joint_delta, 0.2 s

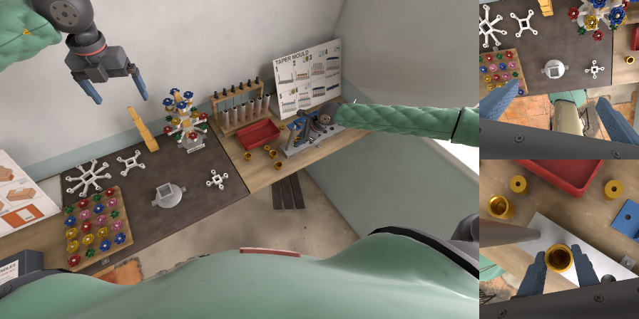R joints 58 64 -92 105 76 -46 -25, 670 -348 70, 14 31 -94, 92 -40 0, 35. L joints 74 60 -68 130 -91 101 -111, 587 251 465, 0 0 -100, 0 -100 0, 110. Torso joints 945. Base. Camera 132 -9 839, 52 -6 -85, -12 -99 0

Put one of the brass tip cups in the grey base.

R500499500499500500499490 B500500500
